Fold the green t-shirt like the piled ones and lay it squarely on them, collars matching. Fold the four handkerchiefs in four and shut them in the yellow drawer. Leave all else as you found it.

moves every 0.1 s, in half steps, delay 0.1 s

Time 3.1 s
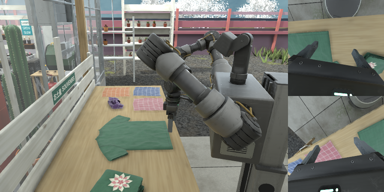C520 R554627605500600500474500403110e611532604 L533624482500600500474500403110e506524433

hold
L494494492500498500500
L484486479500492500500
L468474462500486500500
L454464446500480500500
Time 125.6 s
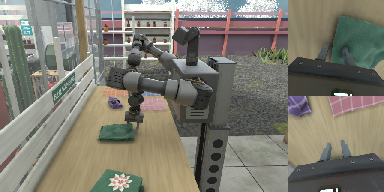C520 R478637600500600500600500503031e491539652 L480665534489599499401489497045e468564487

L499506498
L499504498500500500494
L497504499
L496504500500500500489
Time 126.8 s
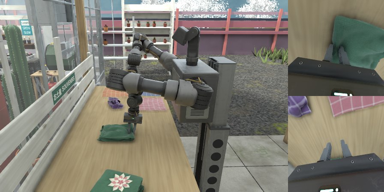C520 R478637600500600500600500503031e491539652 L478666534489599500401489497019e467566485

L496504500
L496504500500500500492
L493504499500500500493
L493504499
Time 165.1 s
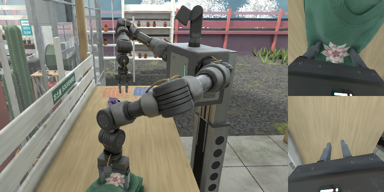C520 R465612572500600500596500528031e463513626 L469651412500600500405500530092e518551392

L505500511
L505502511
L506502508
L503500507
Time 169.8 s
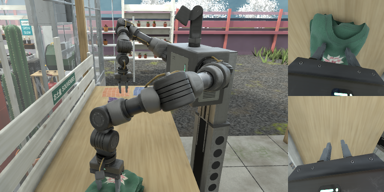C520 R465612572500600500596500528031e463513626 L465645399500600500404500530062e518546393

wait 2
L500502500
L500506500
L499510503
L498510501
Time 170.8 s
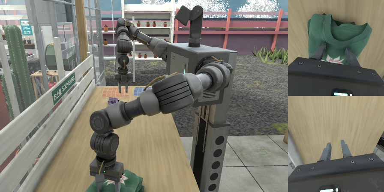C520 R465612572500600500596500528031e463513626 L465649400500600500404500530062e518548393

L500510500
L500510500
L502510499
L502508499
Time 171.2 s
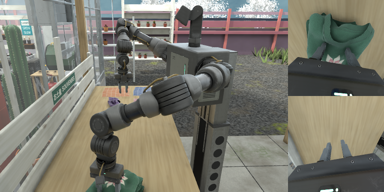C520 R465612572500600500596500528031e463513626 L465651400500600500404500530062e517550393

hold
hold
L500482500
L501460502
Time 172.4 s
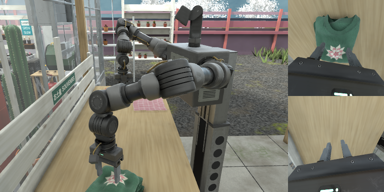C520 R465612572500600500596500528031e463513626 L465633402503600499416503553068e518537394

L502494510500538496500e491496509
L503496512498536496505e492504506
L502498514498536496500e492504506
L502496514498538496500
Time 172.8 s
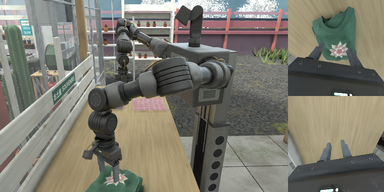C520 R465612572500600500596500528031e463513626 L466632404505600497433506574073e517537396

L501494517500538496500
L502496519500538496505
L502496519498536496500
L502496519498536496500
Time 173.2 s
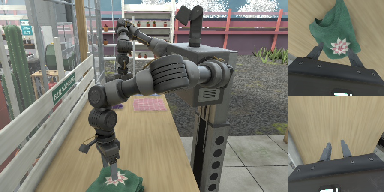C520 R465612572500600500596500528031e463513626 L466631408507600495455508589078e514535398

L503496521500536496500
L502496523500538496504
L501496526498538496500
L502496525498536496503
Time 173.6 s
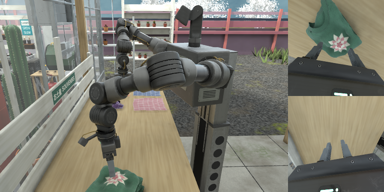C520 R465612572500600500596500528031e463513626 L466631413508599492481509598082e512533401

L503496527500536496500
L501496528500536496500
L501496528500538496500e484484523
L502496530498538496505
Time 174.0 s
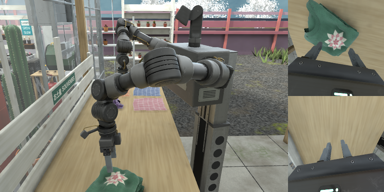C520 R465612572500600500596500528031e463513626 L466630418509599490508510599085e509530404

L503496531498536496500
L501496532500536496500
L501496532500536496500
L501498532500538496504
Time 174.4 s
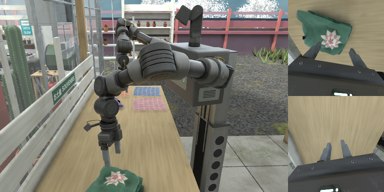C520 R465612572500600500596500528031e463513626 L467629425509599487534510594090e506528409

L502498534498538496500e488500516
L502498534498536496503e487506515
L503498536500536496500e486504517
L500498535500536496500
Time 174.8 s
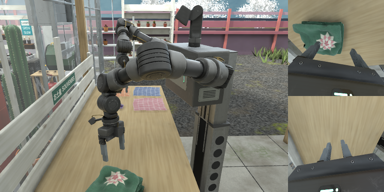C520 R465612572500600500596500528031e463513626 L467629432507598484558509581097e504528412

L500498535500538496500
L501496537498538496504
L502496539498536496500
L502498539500536496503
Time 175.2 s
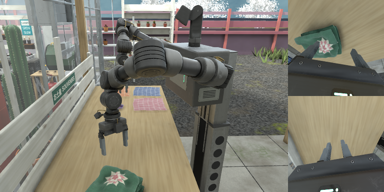C520 R465612572500600500596500528031e463513626 L467628440506598481577507563101e500527418

L502500539500536496500
L502500539500538496500
L502498539498538496500
L500498539498536496505
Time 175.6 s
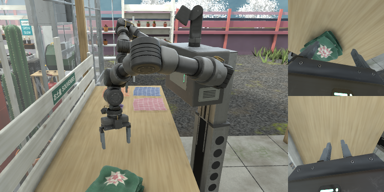C520 R465612572500600500596500528031e463513626 L467628447503598480592505540104e497525423

L501498541500536496500
L502500539500536496500
L501500532500530496500
L502500523499522498500
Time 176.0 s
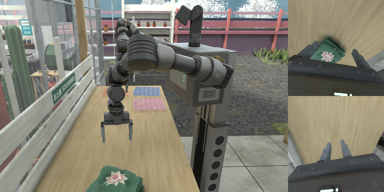C520 R465612572500600500596500528031e463513626 L468628455501598479599502516109e495525429

hold
L502500504500504500500
hold
hold
hold
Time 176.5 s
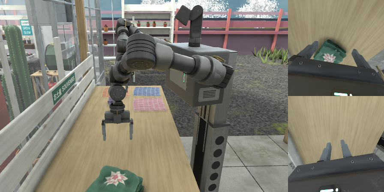C520 R465612572500600500596500528031e463513626 L468628457501598479599502511109e494524430

B499500504
B497500512
B496500521
B494500529
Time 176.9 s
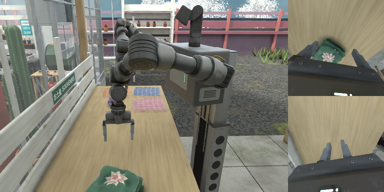C520 R464613569500600500595500531031e461513623 L471628454501598479599502514109e499524428

B492500537
R501500497 L501500497 B490500545
B489499552
R501498497 B488499558
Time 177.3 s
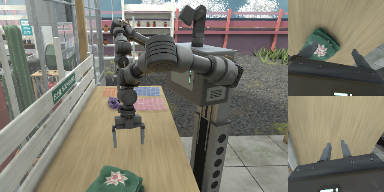C520 R465613556500600500590500543031e454513608 L486628442504598479596502527109e517524420

L504498498500498500500 B487499564
B485499568
L502500499 B484499573
B483499577
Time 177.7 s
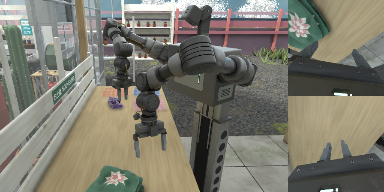C520 R468612534500600500579500561031e448513584 L513628428509598480588502547109e547524413

B483499580
R502500499 B483499582
B482498584
L502498499 B482498582
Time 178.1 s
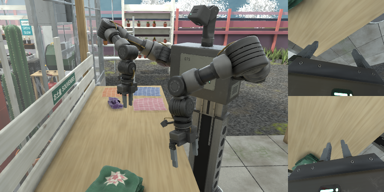C520 R479612510500600500562500578031e447513553 L548628418513598483574502567109e585524412

L503498501 B483498580
B483498580
B483499577
R498500501 B484499574
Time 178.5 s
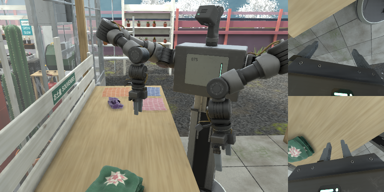C520 R495612490500600500541500591031e453513524 L584628418517598487556502583109e622524421

B485499570
B486499567
B487499561
B489499554
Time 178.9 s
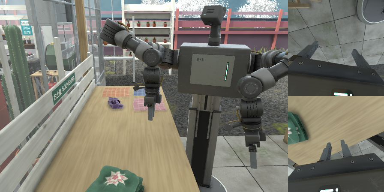C520 R511612477500600500522500597031e463513502 L613628424519598490538502592109e649524434

R498500501 L497500499 B490499547
B491499540
B493499532
B495499523
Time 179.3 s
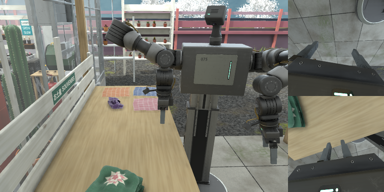C520 R522612471500600500510500600031e471513490 L630628431520598493526502596109e664524445

R498500501 L498500501 B497499515
R496500502 L496500500500502500500 B499499507
B497499502
B490499500
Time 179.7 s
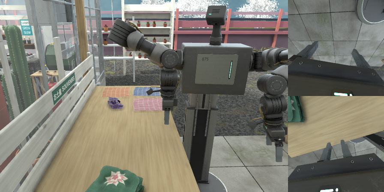C520 R524612470500600500507500600031e473513488 L633628432520598493524502597109e668524448

R501500502 B480499500
B471500498
B463500495
B456500495
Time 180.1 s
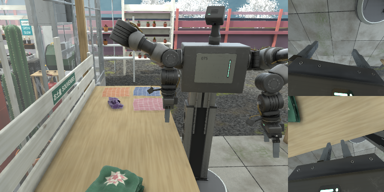C520 R526612481500600500506500600031e475513498 L635628444520598493524502597109e669524460

B449500497
B443500497
B439500497
B435501497
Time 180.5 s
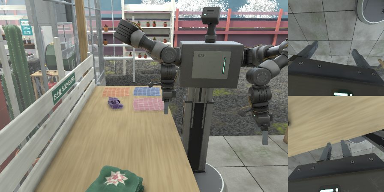C520 R527613505500600500506500600031e477513522 L637628468520598493524502597109e671524484

B432501497
B430501499
B431500500
B431500500
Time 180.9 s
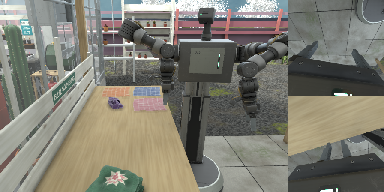C520 R529612536500600500507500600031e479513553 L639628498520598493524502597109e673524514

B433501500
B436501499
B441500501
B446500502
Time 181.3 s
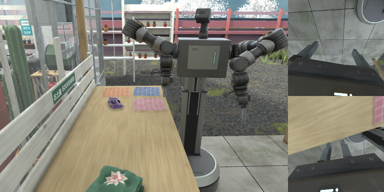C520 R532612564500600499507501600031e481513581 L641628526520598493524502597109e675524542

B452500501
B459500500
B467500500
B476500500
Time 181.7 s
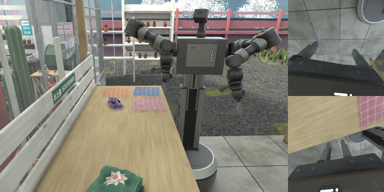C520 R534612582500600499507501600031e483513599 L643628545520598493524502597109e677524560

B485500500
B494500500
B498500498
B499500492
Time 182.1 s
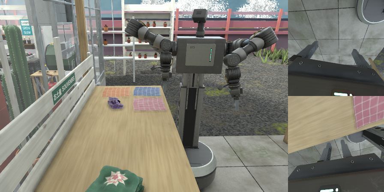C520 R533612586500600500507500600031e483513603 L643628548520598493525502597109e677524564

B498500484
B496500476
B495500469
R497500503 L498498501 B494501462
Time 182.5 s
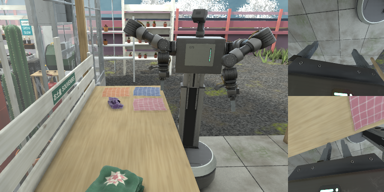C520 R528612593500600500514500599031e478513613 L634628548520598492531502595109e669524561

L497500499 B494501455
B493501449
B492501444
B491501439
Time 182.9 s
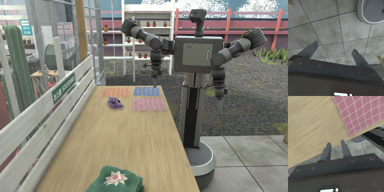C520 R516613609500600500529500596031e470513637 L614628548518598489545502589109e651524556

R500498504 B490501434
B489501429
B489501425
L498498501 B489501423
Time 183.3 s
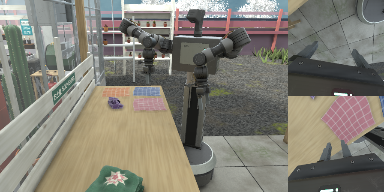C520 R505612635500600500548500588031e466513672 L588628554515598485563502578109e626524554

B489501420
B488501418
B488501417
B488501416
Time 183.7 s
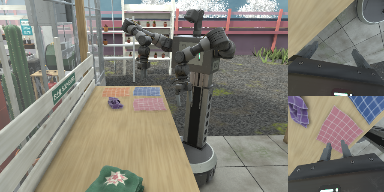C520 R498612666500600500568500573031e470513712 L559628568511598482580502560109e596524559

B488501417
B488501416
B488501418
B488501421
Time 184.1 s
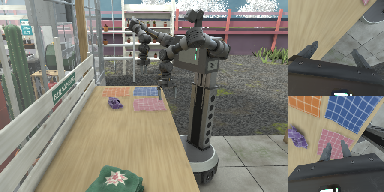C520 R500612699500600500584500554031e484513751 L534628589507598480592502538109e568524571

B488501423
B489501425
L502500499 B490501430
B491501434
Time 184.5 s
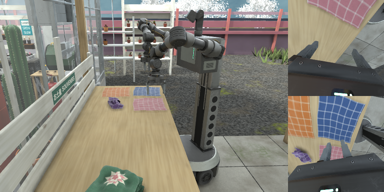C520 R509612728500600500594500533031e505513781 L518628613502598479599502516109e546524588

B492501439
B492501445
B493501450
B494501456
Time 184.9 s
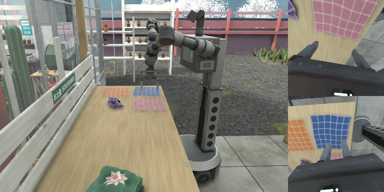C520 R520612748500600500599500517031e525513801 L509628633498598479600502499109e532524603

L501500497 B495501462
R498500496 B495501469
L501500497 B496501477
B498501484
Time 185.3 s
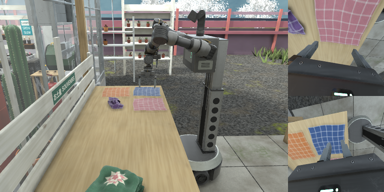C520 R527612758500600500600500507031e537513810 L505628644496598479599502489109e526524613

L501500497 B499501491
hold
hold
R499500498
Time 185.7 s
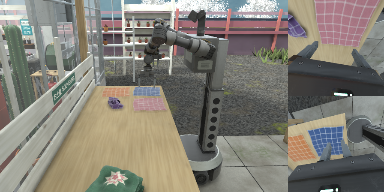C520 R529612759500600500600500505031e539513812 L505628646496598479599502488109e525524614

hold
hold
hold
R497506484 L502504495 B500500500
R492514467 L504508489502498499492
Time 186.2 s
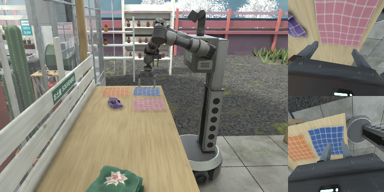C520 R529612759500600500600500505031e538513811 L505628646496598479599502488109e525525614

R486522445 L505512482
R482528429 L505514478504498500487
R480532421 L507516477504498500500
R480532421e454518417 L507518477504496500494
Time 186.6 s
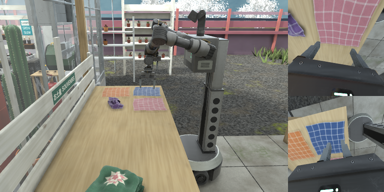C520 R526617747500600500600500506031e529517797 L506630643496598481599502489096e525526609

R481530423e461518417 L508518479504496498500
R482530425e464522420 L508516479504496498494
R481530423498502501500e469526422 L507516477504498500500
R481532423 L507516477506498499494
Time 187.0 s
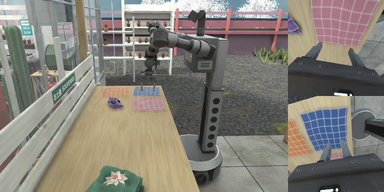C520 R522624731500600500600500505031e521521780 L508634638497599484600502492084e526529603

R481532423 L508518479506496499500
R483532422 L505516478504496500493e507522466
R482532425 L505518478504496498500e507524466
R482532425 L508518479504496498492
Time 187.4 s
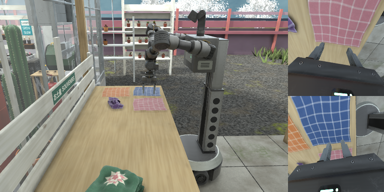C520 R518631715500600500600500505031e517528764 L509638633498599487600502494071e528533595

R481532423 L508518479506496499500
R482532425 L506518480506498499491e511524462
R482536425500502500500 L505520478506496499500e513526461
R483538427 L508524479506496499488e513524466
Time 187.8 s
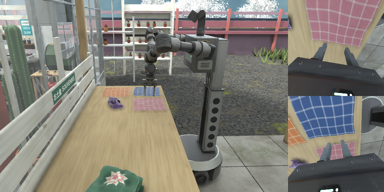C520 R514638699500600500600500504031e516535748 L510642629499600491600501497055e530538588

R482540429 L507526482508494499500e515534460
R483544433 L507530482508494499488e518548457
R488558448 L504542485508494499500
R492572467 L505556491508494499500
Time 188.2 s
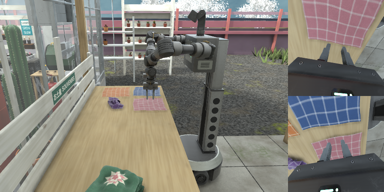C520 R511647685500600500600500504031e518545734 L512648625500600497600500501030e533546580

R493578485 L499564498
R497580499e501572488 L501572502
R501560502e502560499 L501562502
R501538502e501544502 L501548502
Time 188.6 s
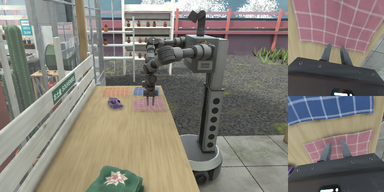C520 R510663682501600500600499504031e518558731 L512661624501600500600499503030e533556581

R503518501 L500526500501500502500
L502508499
hold
R500498500500502500500
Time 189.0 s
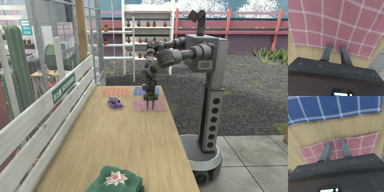C520 R510666682500600500600500504031e518561732 L512666624500600500600500503030e533559581

R498500501
hold
hold
hold
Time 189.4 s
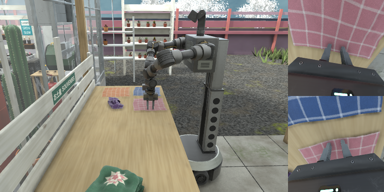C520 R510666682500600500600500503031e518561732 L512666624500600500600500503030e533558581

hold
R500502500 L501502502
L500504500
R500504500 L500506500
R500504500 L500504500
R502506499 L501504502
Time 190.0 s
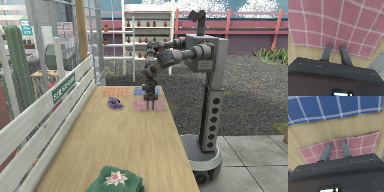C520 R510667682500600500600500503031e518562731 L512667624500600500600500503030e533559581

R500506500500500500494 L500504500500500500495
R501504502 L500504500
R501506502 L500506500
R500506500500500500500
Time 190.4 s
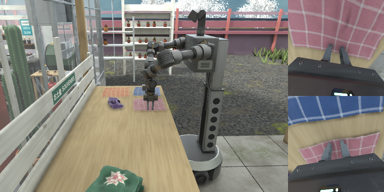C520 R510667682500600500600500503025e519562731 L512667624500600500600500503025e533559582

hold
L500504500
R500504500500500500495 L500504500500500500495
hold
hold
